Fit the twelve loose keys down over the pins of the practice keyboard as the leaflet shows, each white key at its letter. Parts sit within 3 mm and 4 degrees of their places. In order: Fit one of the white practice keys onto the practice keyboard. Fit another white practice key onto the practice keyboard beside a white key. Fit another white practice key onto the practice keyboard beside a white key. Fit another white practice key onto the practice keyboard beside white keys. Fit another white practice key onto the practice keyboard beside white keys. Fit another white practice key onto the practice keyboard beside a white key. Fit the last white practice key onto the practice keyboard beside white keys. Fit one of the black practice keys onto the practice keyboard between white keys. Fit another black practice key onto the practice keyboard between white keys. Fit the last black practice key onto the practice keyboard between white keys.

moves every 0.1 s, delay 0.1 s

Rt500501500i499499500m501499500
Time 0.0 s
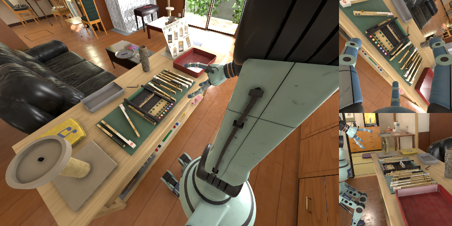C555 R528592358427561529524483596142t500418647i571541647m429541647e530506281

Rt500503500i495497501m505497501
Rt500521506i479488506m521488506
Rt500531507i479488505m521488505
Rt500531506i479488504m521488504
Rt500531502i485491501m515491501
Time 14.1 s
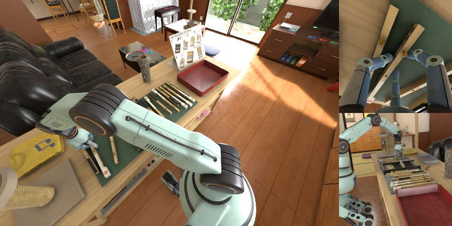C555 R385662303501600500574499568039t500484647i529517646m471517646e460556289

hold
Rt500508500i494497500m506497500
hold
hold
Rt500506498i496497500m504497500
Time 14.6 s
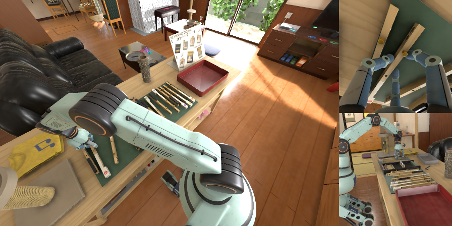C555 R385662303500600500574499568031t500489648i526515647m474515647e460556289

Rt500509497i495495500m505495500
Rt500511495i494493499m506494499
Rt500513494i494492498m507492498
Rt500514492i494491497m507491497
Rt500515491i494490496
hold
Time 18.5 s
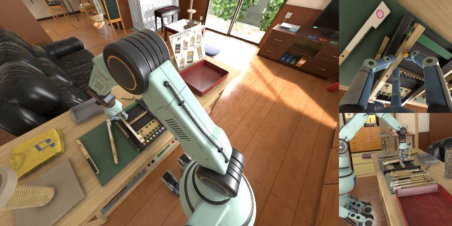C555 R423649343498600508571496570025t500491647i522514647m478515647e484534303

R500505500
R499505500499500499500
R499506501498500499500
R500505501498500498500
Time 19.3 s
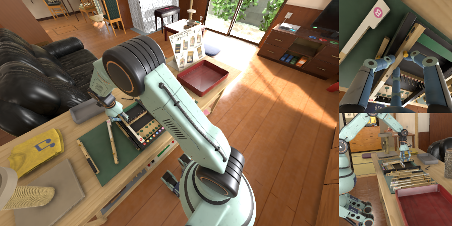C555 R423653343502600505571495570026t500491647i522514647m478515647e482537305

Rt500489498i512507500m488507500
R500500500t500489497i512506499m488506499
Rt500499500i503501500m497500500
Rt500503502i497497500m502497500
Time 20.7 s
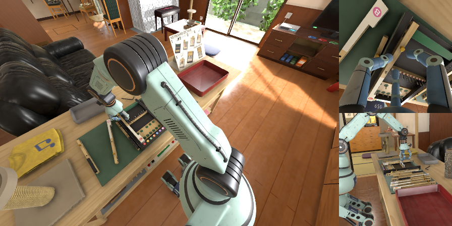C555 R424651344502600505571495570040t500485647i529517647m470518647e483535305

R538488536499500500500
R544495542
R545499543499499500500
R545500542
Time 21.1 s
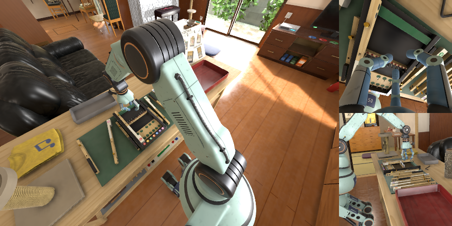C555 R440644360501600504571497570040t500485647i529517647m470518647e492531308

R544500542
R545500543500500500500
R545500542500499500500
R545500542
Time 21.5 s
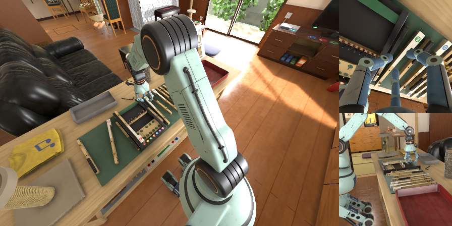C555 R460644379500600503570498571040t500485647i529517647m470518647e499531317

R545500543499500500500
R545500542
R545500542500499500500
R545500542
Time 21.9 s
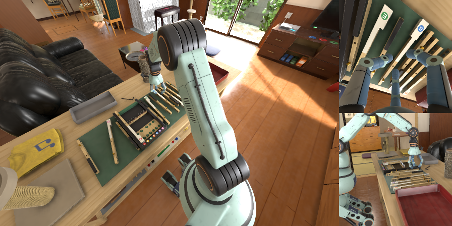C555 R479644398499600501570499572040t500485647i529517647m470518647e507535326

R544502541
R538511536500500499500
R531520529
R517524517
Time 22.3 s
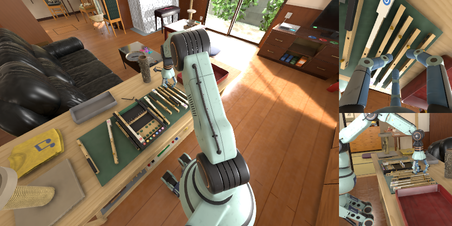C555 R497647415500600500569500572040t500485647i529517647m470518647e514544337

R505522506
R501514501
hold
hold
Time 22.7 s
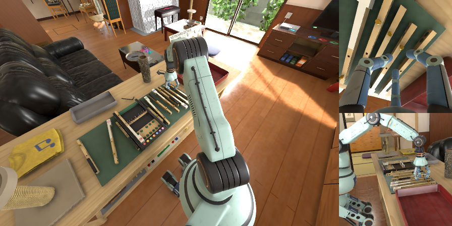C555 R500655418500600501569499572040t500485647i529517647m470518647e516551342

hold
R499508499499499501500
R499515499
R500515500
R500513499
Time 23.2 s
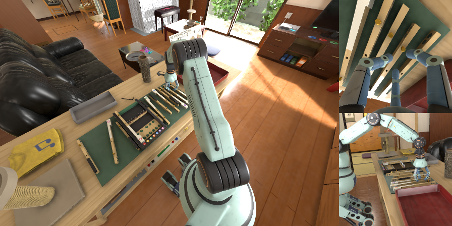C555 R500658418499600500569501573040t500485647i529517647m470518647e516552343

R500508499
hold
hold
Rt500507500i493496500m507496500
hold
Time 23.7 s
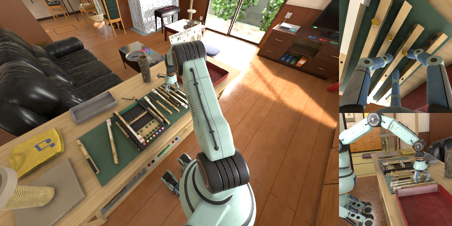C555 R500662418499600500569501573040t500485647i529517647m470518647e515554344

hold
Rt500506499i496497499m503498499
Rt500509497i495495498m503496498
Rt500511495i495493497m504495497
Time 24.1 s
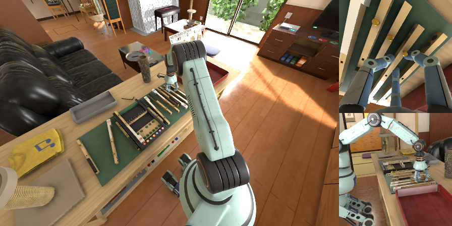C555 R500661418499600500569501573029t500489648i524515647m476515647e515554344

Rt500513494i494492497m505493497
Rt500513492i494490496m505492497
Rt500514491i494488496m505490497
hold
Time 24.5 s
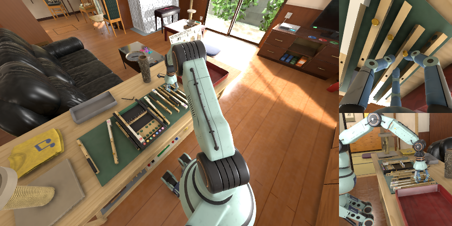C555 R500662418499600500569501573027t500491647i523515647m477515646e515554344

hold
hold
R500484500
R499467499
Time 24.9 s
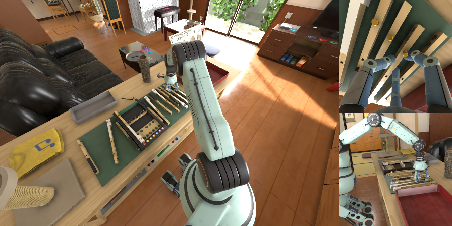C555 R500661418499600500569501573027t500491647i523514646m477515646e516554344

R496453496
R491449490
R477462477500500500500
R462480465501500501500
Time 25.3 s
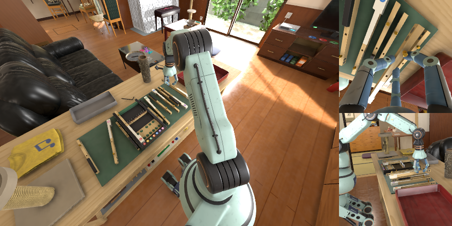C555 R497641415499600501569500573027t500491647i523514646m477515646e516544338

R455493459
R455499458
R455501457500501501500
R455500457
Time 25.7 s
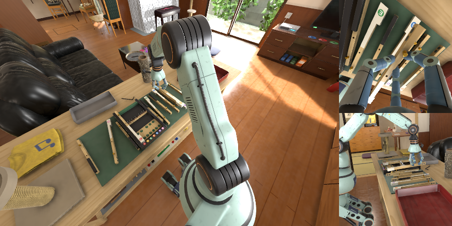C555 R478638396498600502569500572027t500491647i523514646m477515646e509534326

R454500457500500501500
R453501457500500501500
R454500457500500501500
R454500457501500501500
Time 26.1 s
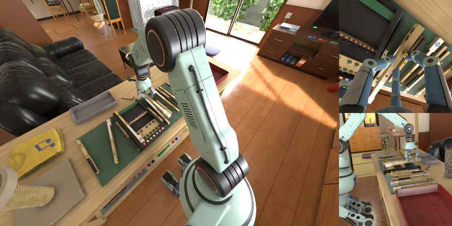C555 R460638379497600503569500572027t500491647i523514646m477515646e503529316

R454500457
R455501458500500501500
R458503460
R463505465500501501500
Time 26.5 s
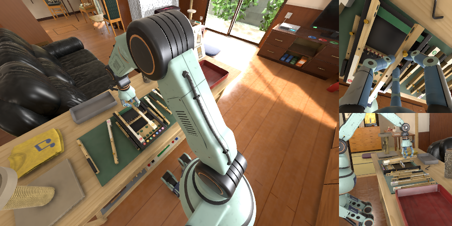C555 R437639358497600505569499572027t500491647i523514646m477515646e496527307

R474510476
R486514487499500501500
R495510495
R498503499
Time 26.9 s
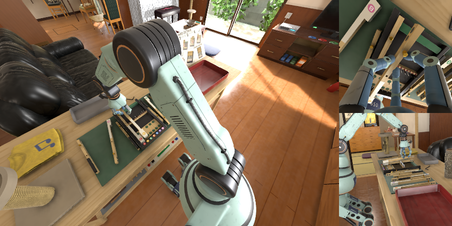C555 R428643348496600505570499571027t500491647i523514646m477515646e490530305

hold
hold
R501500500
R501502500501500500500
R500504500501501499500
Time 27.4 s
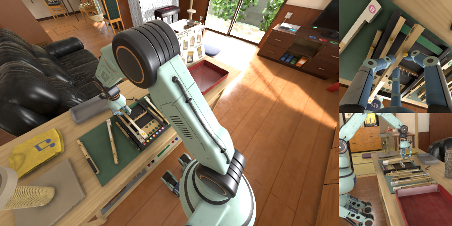C555 R428644348495600505570500572027t500491647i523514646m477515646e489530305

R500506500
R500506500
R500505500
R500505500
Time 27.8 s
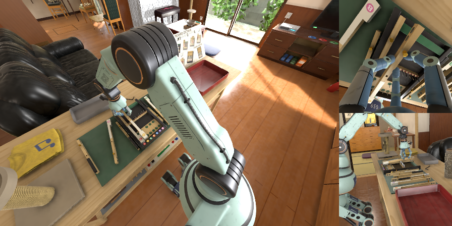C555 R428646348496600506570499571027t500491647i523514646m477515646e488531305

R500506500
R500506500
R501505500
R501505500
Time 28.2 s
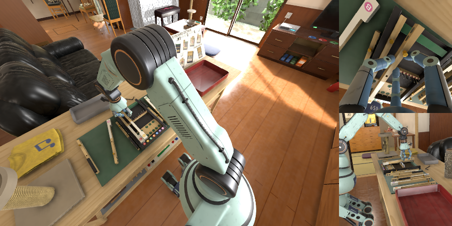C555 R428648348496600506570499571027t500491647i523514646m477515646e487532306

R500505500
R500504500
R500502500
hold
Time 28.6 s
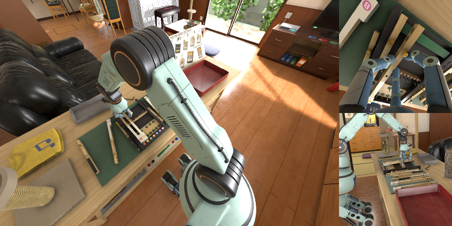C555 R428651348496600506571499571027t500491647i523514646m477515646e487533306

hold
Rt500493500i506504500m494504500
Rt500488500i511506500m489506500
Rt500488498i512507499m488507499
Rt500491500i508505500m492504500
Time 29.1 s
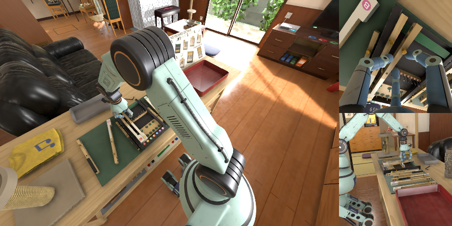C555 R428651348496600506570499571035t500486646i527516646m473517646e487533306

Rt500501500i500499500m500499500
Rt500505501i496497500m504497500
Rt500506501m504497501
Ri497498500
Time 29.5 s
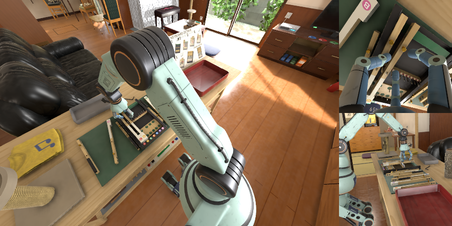C555 R428651348496600506570499571045t500482646i531518646m469519646e487533306

Rt500502500
Rm501499500
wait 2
R510488500500495500500
R521478501500487500500
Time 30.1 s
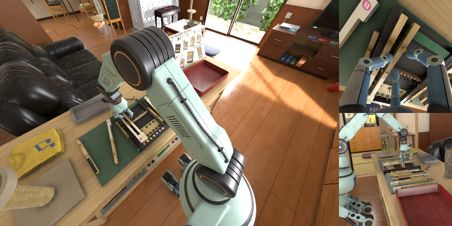C555 R429650348496600505570499572040t500484647i529517646m470517647e487533306

R533483501500470500500
R541493501500453499500
R542498501500446498500
R538500502500445498500
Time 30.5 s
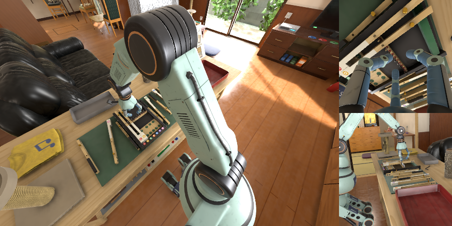C555 R443644349494600503524498597040t500485647i529517646m470517647e496525304

R534500501500444498500
R532500501500444497500
R531500501501445497500
R532501501501445498500
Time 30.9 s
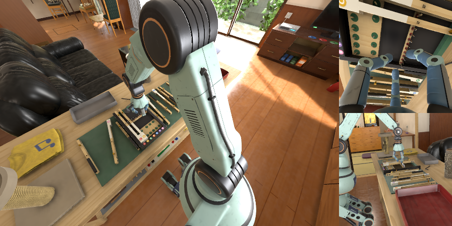C555 R457644349496600499452499588040t500485647i529517646m470517647e503521304

R532500501501445498500
R532500501501445498500
R534500501502445498500
R537501501502445499500
